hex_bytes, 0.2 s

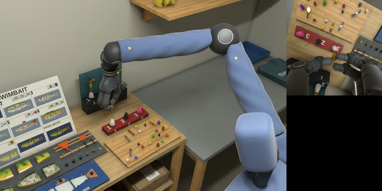R -112 909 1153, 0 100 0, -52 0 -85, 3, tips 0 -15 159, 15 15 161, -15 7 158. Base. Camera 1937, 3 59 81, 100 -5 0

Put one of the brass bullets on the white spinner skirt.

800800800800800800FFF800800800800800800800800800800800800
